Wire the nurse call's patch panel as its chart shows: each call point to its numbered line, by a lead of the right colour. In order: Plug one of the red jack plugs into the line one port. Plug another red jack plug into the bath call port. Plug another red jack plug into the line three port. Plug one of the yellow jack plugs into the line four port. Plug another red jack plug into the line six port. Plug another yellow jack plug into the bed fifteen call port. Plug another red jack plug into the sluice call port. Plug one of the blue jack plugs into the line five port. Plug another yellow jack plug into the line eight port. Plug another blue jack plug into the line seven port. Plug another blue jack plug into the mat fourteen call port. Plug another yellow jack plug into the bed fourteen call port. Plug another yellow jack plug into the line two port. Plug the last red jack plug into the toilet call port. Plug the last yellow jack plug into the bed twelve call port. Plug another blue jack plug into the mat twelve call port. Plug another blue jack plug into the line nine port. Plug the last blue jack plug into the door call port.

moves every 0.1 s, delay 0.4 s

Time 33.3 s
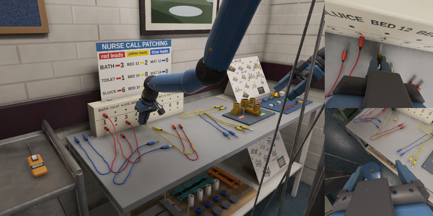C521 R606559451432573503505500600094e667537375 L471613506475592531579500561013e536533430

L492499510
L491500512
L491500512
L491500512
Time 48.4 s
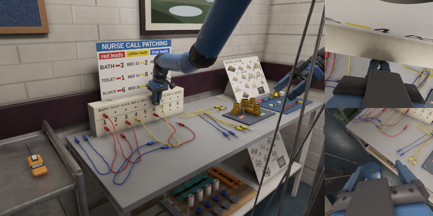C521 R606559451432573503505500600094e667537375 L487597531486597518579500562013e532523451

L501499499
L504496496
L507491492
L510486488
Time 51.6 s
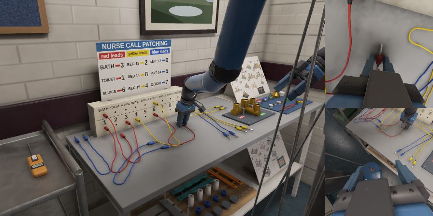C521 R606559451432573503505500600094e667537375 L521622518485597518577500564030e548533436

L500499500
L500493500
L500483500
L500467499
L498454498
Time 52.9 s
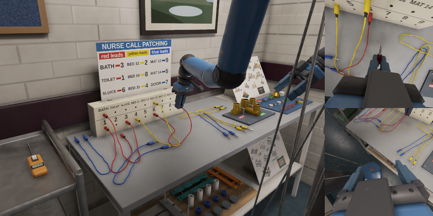C521 R606559451432573503505500600094e667537375 L515595514485597519578500563013e549536427

L437496486
L438498501
L447505508
L461512509
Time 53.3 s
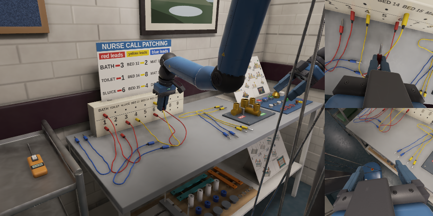C521 R606559451432573503505500600094e667537375 L492592498486597520578499562013e546537421

L479514506
L493512502500501501500
L499507500
hold
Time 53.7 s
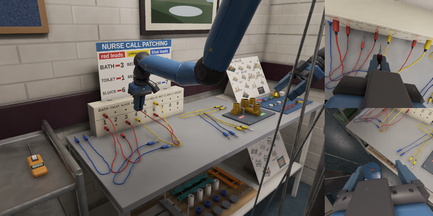C521 R606559451432573503505500600094e667537375 L466592495486597519578499562013e532533429

hold
hold
hold
hold
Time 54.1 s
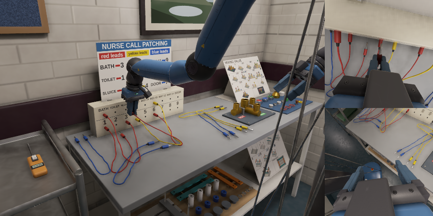C521 R606559451432573503505500600094e667537375 L461598497486597519579500561013e528530432

L499499502
L497499505
L496499506
L495500506
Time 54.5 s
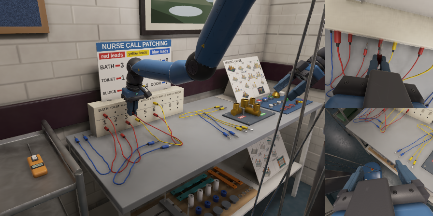C521 R606559451432573503505500600094e667537375 L461598497485597519579500561013e528530432

L495500507
L494499508
L491500511
L491500511
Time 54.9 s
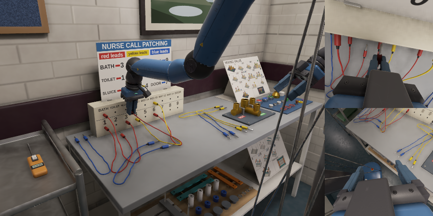C521 R606559451432573503505500600094e667537375 L460597499485597519579500561013e526529434

L491500512
L491500512
L489500514
L490500513
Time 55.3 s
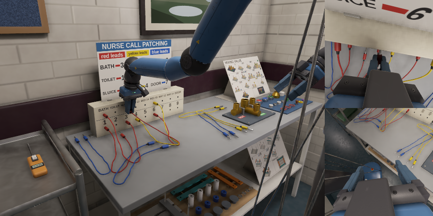C521 R606559451432573503505500600094e667537375 L457597501486597519579500561013e523527437

hold
L492500509
hold
hold
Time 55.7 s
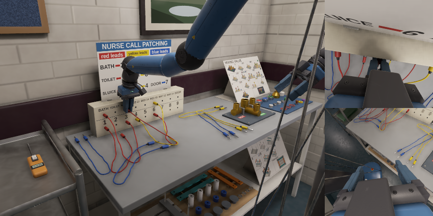C521 R606559450432573504505500600094e667537375 L455597505486597518579500562013e519523441

L497500504
L500501500502500502514
L501500499501500501500
hold
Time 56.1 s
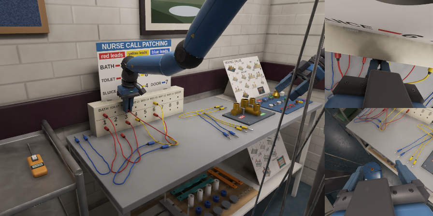C521 R606559450432573504505500600094e667537375 L455597505487598518579500562013e518523442

hold
hold
hold
L501500499
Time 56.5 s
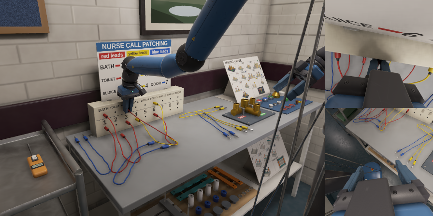C521 R605559451432573503505500600094e667537375 L455597505486597519579500562013e520525440

L503496496
L506490492
L509481489500501500500
L511474487500503500503
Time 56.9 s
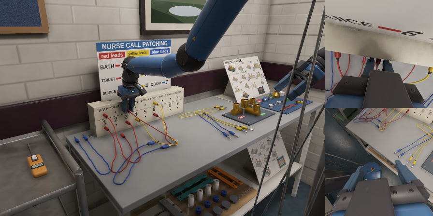C521 R606559451432573503505500600094e667537375 L455597505485597519579500562027e520525440

L512477485501509500500
L512485482502517501500
L515493478502527501500
L519499475503535501500
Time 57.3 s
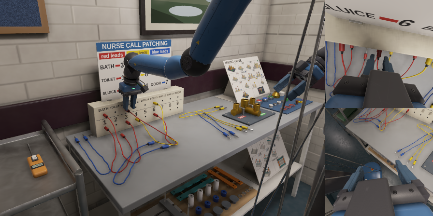C521 R606559451432573503505500600094e667537375 L458591501485597519580500561027e524528436

L520502472504540501500
L521504471504542500500
L521506470504542499500
L521509471505542499500
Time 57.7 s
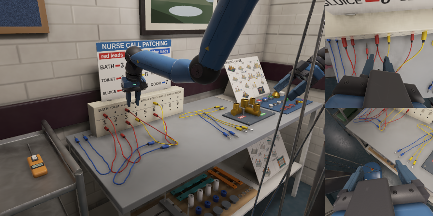C521 R606559451432573503505500600094e667537375 L464585492491596526595500532030e530532428

L519515473504543498500
L517520474503542497500
L513526478503538497500
L510531483502532498500
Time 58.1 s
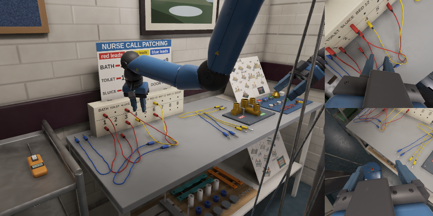C521 R606559451432573503505500600094e667537375 L473587479510594532595500470030e535535420

L506533490501520499500
L503533495501509500500
L501525498500503500500
L500516499
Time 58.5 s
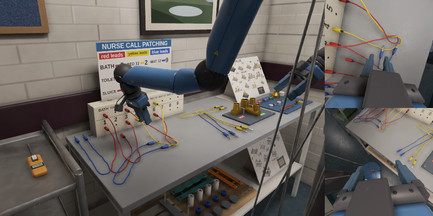C521 R606559451432573503505500600094e667537375 L480598469532592525562500422030e533535418

L500507500
hold
hold
L501503501500499501500
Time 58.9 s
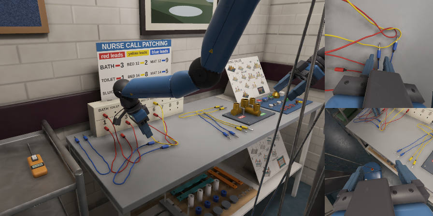C521 R606559451432573503505500600094e667537375 L482610467536591521550499414030e529534420

L503508501499497502500
L504514501498494504500
L505517502498493504500
L504516501499495503500
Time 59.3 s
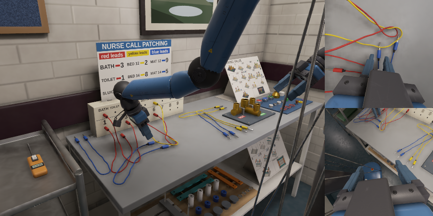C521 R606559451432573503505500600094e667537375 L482611467535591521551500414030e528533420

L502513501
L501509501
L500505501500500500470
L500502500
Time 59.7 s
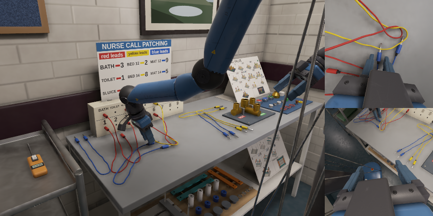C521 R606559451432573503505500600094e667537375 L483618468529593521558500418030e531534420

hold
hold
hold
hold
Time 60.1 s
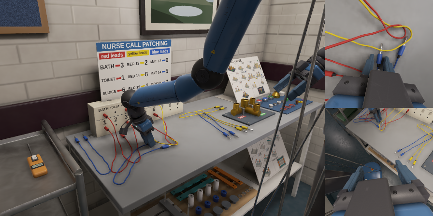C521 R606559451432573503505500600094e667537375 L484621468528594521558501419030e531534420

L500499500
L500494500
L500486501
L500474503500496500500
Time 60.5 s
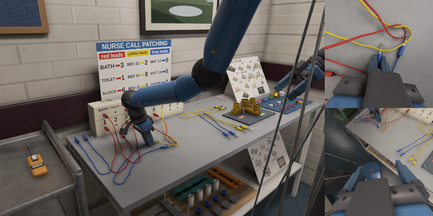C521 R606559451432573503505500600094e667537375 L484621468528594521558501419013e531534420

L502465506500491500500
L503464515500481499500
L504466524501471498500
L505472531502465499500
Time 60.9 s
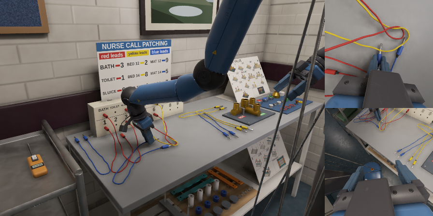C521 R606559451432573503505500600094e667537375 L484617468528594521559501419013e532535419

L505480536502462499500
L506486540502461499500
L506491540502461500500
L506495539502461500500
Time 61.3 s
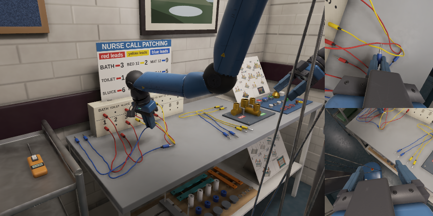C521 R606559451432573503505500600094e667537375 L485602476520593530583500444013e539537416

L506499538503461500500
L505506533502464500500
L503515525502469500500
L499526515502475500500
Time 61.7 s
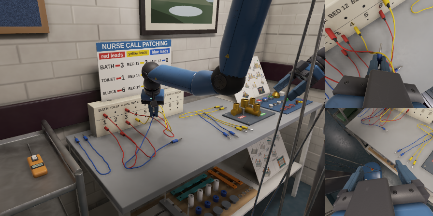C521 R606559451432573503505500600094e667537375 L488597493499593538600501500013e545538416

L495533509501480500500
L489529512501488500500
L486521517500495500500
L487512514
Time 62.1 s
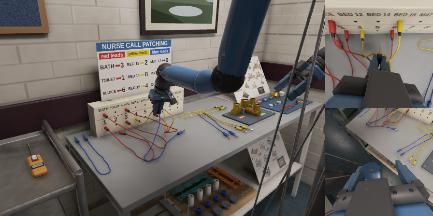C521 R606559451432573503505500600094e667537375 L489601506480591535587501549013e546537420

L492505510
L496501505
L499499501
hold
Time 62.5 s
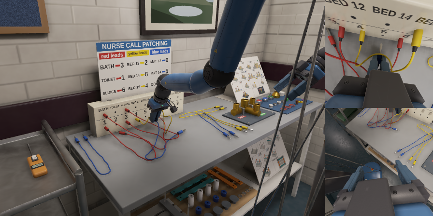C521 R606559451432573503505500600094e667537375 L484613512475591532579500561013e541535429

hold
hold
L499500501
L498500502
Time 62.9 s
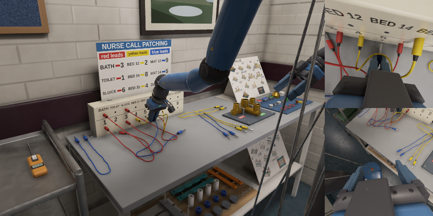C521 R606559451432573503505500600094e667537375 L483613514475591532579500561013e539533432

L497500503
L497500504501499500500
L497500504
L496499504500500500500
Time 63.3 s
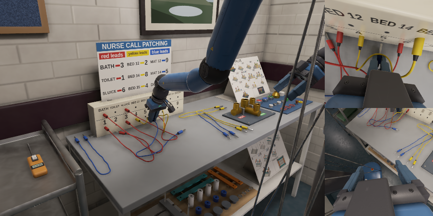C521 R606559451432573503505500600094e667537375 L483613514475591532579500561013e539533432

L496499505
L497500504
L500500500
hold
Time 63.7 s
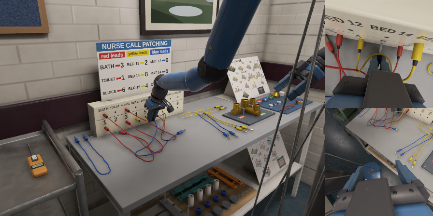C521 R606559451432573503505500600094e667537375 L481614516474591532578500562013e538532434

hold
hold
hold
hold
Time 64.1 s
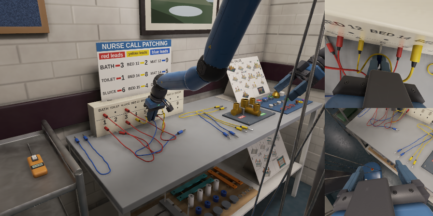C521 R606559451432573503505500600094e667537375 L481613516475591532579500562013e537532435

L500500501
L498501503
L497501504
hold
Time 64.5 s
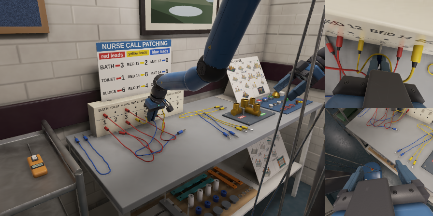C521 R606559451432573503505500600094e667537375 L481613516475591532579500562013e537532435

L497501504
hold
hold
hold
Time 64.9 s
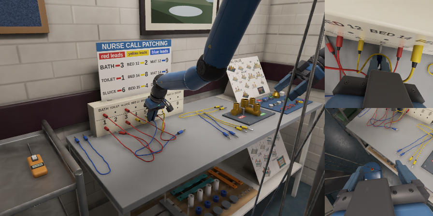C521 R606559450432573504505500600094e667537375 L481613516475591532579500562013e537532436

L500501500
L499501502
L497501505
L495501507
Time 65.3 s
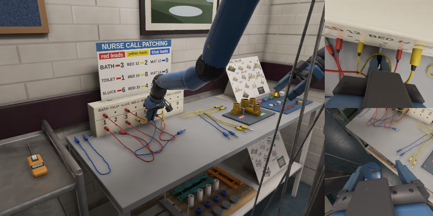C521 R606559451432573503505500600094e667537375 L480613518474591533579500562013e536532436

L493501509
L491501512
L491501512
L490501513
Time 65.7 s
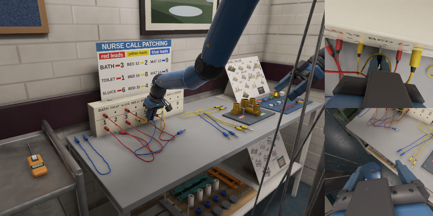C521 R606559451432573503505500600094e667537375 L480613518474591532578500562013e535531437

L490501513
hold
hold
hold
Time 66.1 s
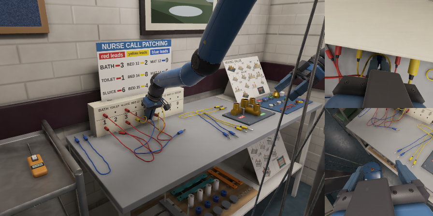C521 R606559450432573504505500600094e667537375 L477613521475591532578500562013e533528442

hold
L497501504
L501501500501501501514
L501501499
L501501499500500500500
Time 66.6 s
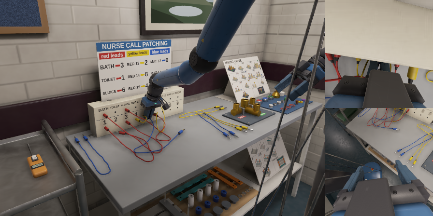C521 R606559450432573504505500600094e667537375 L477613522475592531579500562013e531527444

hold
hold
hold
L500498500
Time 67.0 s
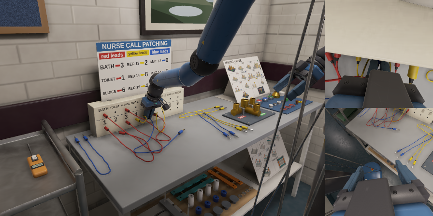C521 R605559451432573503505500600094e667537375 L477614522475591532579500561013e532528442

L502493498
L505487494
L507477491
L508470490
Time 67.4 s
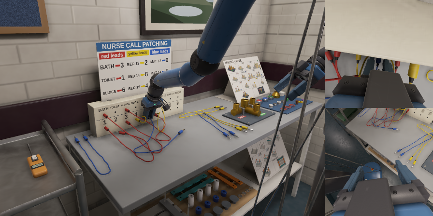C521 R606559451432573503505500600094e667537375 L477614522475591532579500562026e532528442

L506472493
L504478496
L503476498500501500500
L507473498500502500503
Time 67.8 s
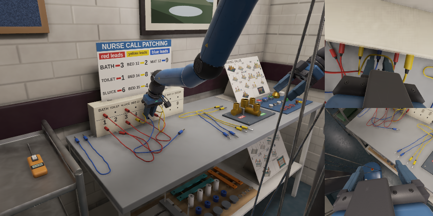C521 R606559451432573503505500600094e667537375 L479608519475591532579500562026e536531437

L520480499500507500500
L535491499500513500500
L547498500500524500500
L552501500500534500500
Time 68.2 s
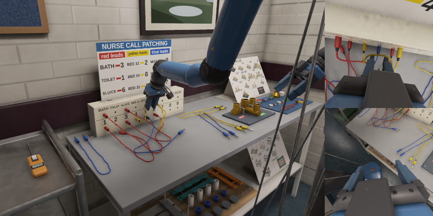C521 R606559451432573503505500600094e667537375 L481596517475591532579500561026e539534431

L550503500500540499500
L547503500500543499500
L545504499500544500500
L544504497500544499500
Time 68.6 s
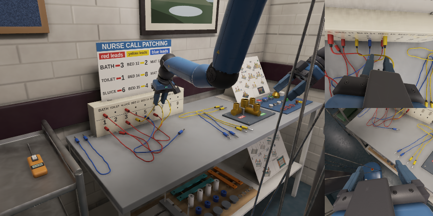C521 R606559451432573503505500600094e667537375 L495591517482591537590500543029e545536426

L543504496500544499500
L542503496500544500500
L542504496500543500500
L542503495500543499500
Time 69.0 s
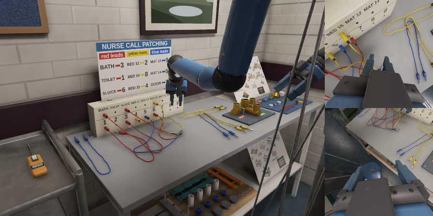C521 R606559451432573503505500600094e667537375 L516592516507591540598501481029e548537422

L541503494500544499500
L540503494500544500500
L540503494500543500500
L539503494499543500500
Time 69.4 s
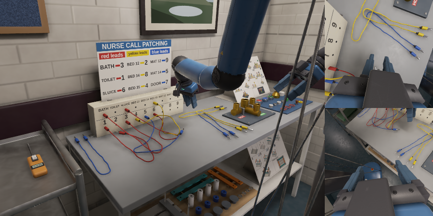C521 R606559451432573503505500600094e667537375 L535594515530592527565501424029e548536425

L538503494499543500500
L539503495500543500500
L542503495500541499500
L545503495500536499500
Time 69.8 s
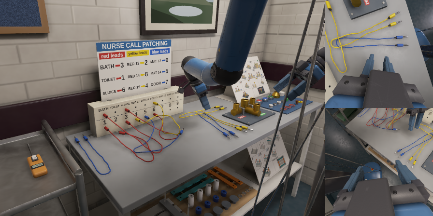C521 R606559451432573503505500600094e667537375 L553596512540591502504500400029e549534434

L544503496500526500500
L540503497500516500500
L529502498500508500500
L517501499
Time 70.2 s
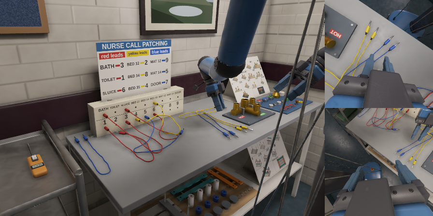C521 R606559451432573503505500600094e667537375 L571597510533591476442500418029e554530445

L507501500501500499500
L501500500
L499500499500500500500
L500500500
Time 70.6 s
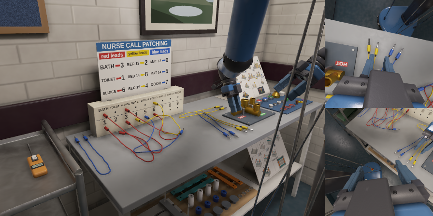C521 R606559451432573503505500600094e667537375 L588599508525591467421499438029e562527450

hold
hold
R500505500e500505500 L500504500e500505500
R500513500e500513500 L500513499e500514500
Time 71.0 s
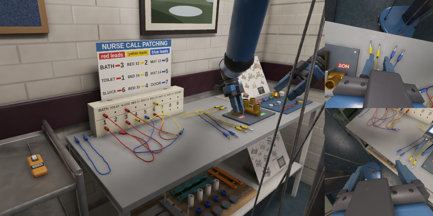C521 R606559451432573503505500600094e667537375 L590599508525591468421500439029e563527450

R500520500e500519500 L500520499e500520500
R500522500e500521499 L500523500e500521500
R500521500e500521500 L500521501e500520501
R500516500e500520501 L500516500e500520499
